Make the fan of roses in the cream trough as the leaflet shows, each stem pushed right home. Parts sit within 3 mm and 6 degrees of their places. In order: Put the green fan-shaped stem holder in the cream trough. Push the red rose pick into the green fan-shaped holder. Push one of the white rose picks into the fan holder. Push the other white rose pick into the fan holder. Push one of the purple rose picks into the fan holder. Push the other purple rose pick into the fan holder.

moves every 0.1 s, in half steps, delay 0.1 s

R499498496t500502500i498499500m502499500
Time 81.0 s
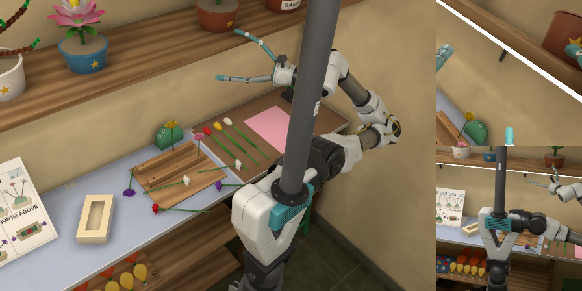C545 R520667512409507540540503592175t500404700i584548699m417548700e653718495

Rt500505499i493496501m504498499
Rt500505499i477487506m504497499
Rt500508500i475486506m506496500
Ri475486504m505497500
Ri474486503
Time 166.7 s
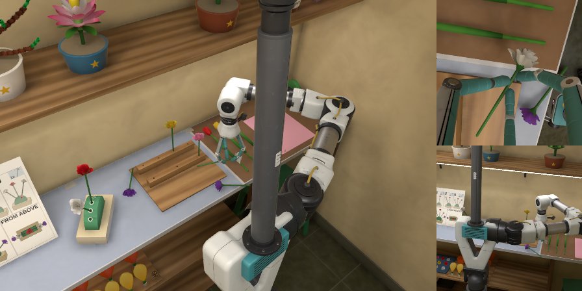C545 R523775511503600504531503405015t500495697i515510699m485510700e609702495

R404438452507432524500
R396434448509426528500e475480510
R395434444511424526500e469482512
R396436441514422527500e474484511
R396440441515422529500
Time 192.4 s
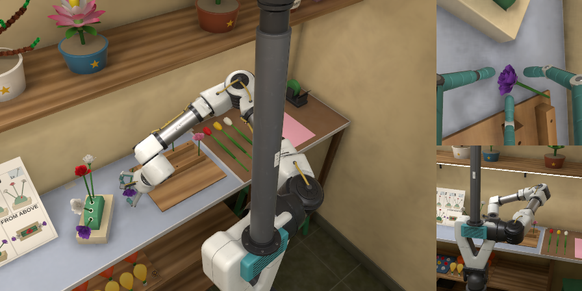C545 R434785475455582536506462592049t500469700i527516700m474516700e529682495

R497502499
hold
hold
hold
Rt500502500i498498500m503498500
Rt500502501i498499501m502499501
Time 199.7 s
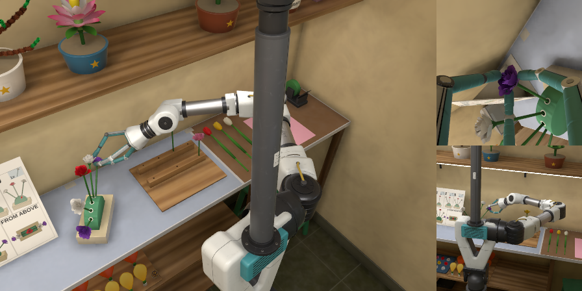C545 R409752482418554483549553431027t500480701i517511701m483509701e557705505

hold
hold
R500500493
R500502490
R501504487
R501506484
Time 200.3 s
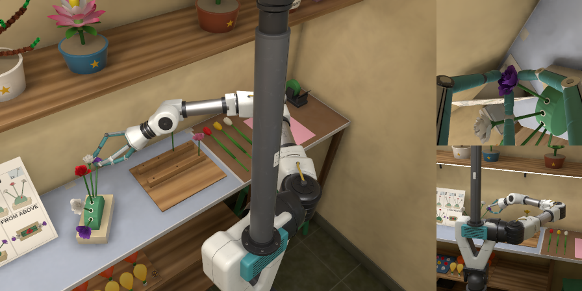C545 R409752481418554483549553431027t500480701i517511701m483509701e556704505

R501506484
R500506486
R500504486
R500504486
R500504486
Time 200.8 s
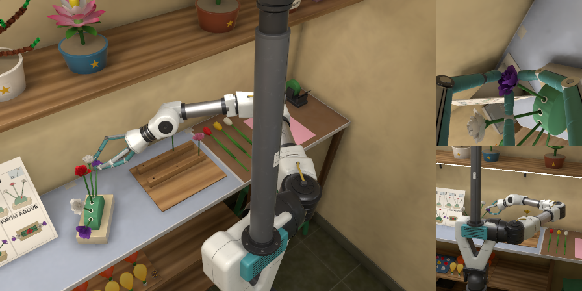C545 R409754479418554483549553431027t500480701i518511701m483509701e556704505

R501506487
R501506487
R503506486
R501504484
R500504486
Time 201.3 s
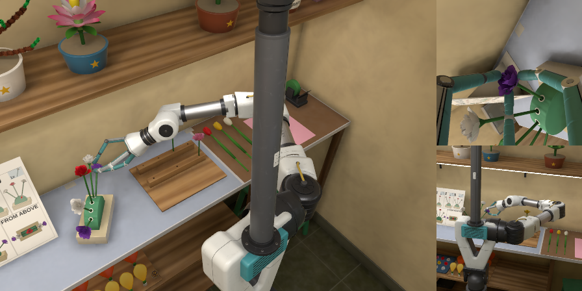C545 R409756477418554483549553431027t500480701i517511701m483509701e556704505

R499502488
hold
hold
hold
Rt500503499i499499499m502498499
R501500494t500501500i500501500m500501500
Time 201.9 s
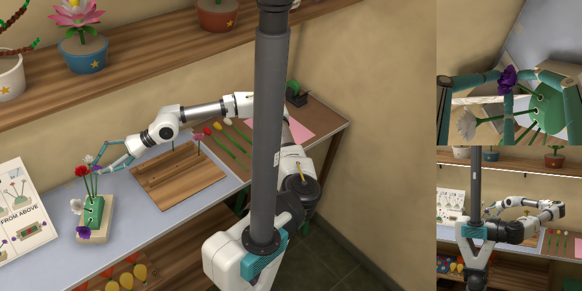C545 R409756476418554483549553431027t500479701i517510700m484508701e555703505

Rt500499500i501501500m499501500
Rt500499500i502501500m498501500
Rt500498500i503501500m497501500
Rt500498500i503501500m497502500
Rt500494499i506503500m493504500
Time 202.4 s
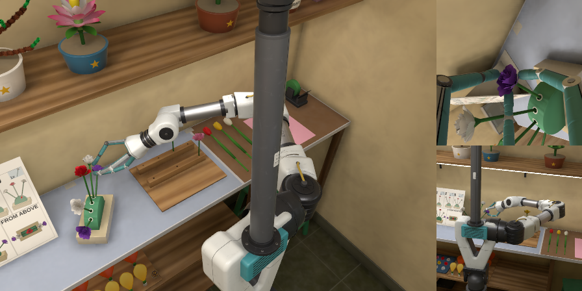C545 R410757475418554483550553431033t500476701i520511700m481510701e555703505

Ri505503499m494504499
Rt500497499
Rt500500499m499501499
hold
hold
Ri499500500
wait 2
R502496496
R513488498
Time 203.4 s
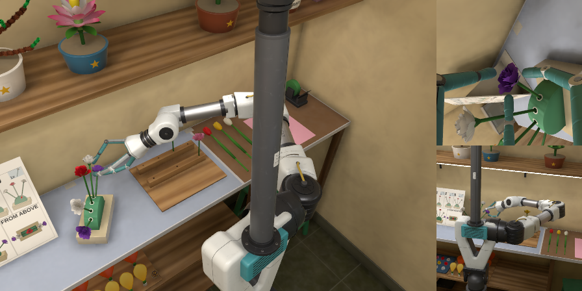C545 R409756475418554483550553431044t500471699i524514699m475514700e555703505

R533476502
R556460507e563488503
R577446512e586486501
R586440516e594490498
R584442512e591494495
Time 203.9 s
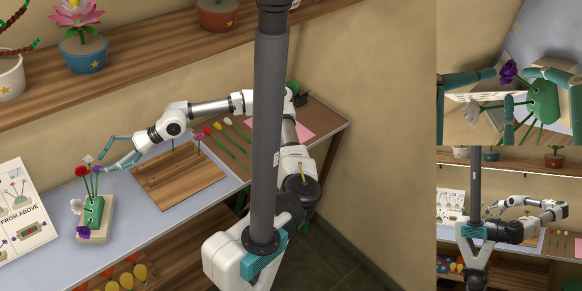C545 R417751477418554483549553431044t500471699i524514699m475514700e564701506

R573450510e580498493
R559458508
R542470505
R524482500
hold
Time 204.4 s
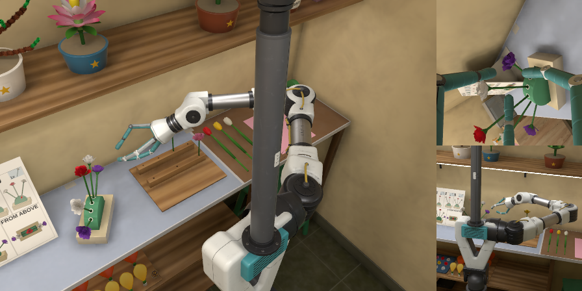C545 R432742480418554483549553431044t500471699i524514699m475514700e579699504

hold
hold
hold
hold
hold
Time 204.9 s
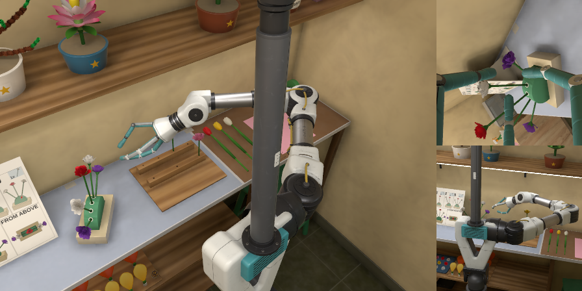C545 R433741480418554483549553431044t500471699i524514699m475514700e581699504

hold
hold
hold
hold
hold
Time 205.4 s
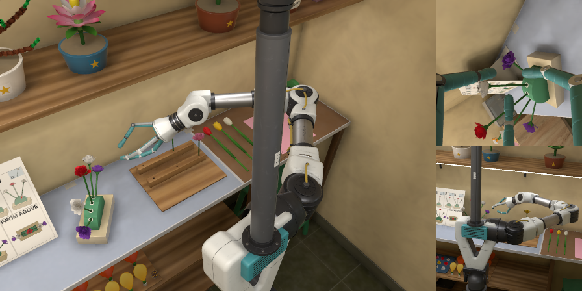C545 R433741480418554483549553431044t500471699i524514699m475514700e581699504

done
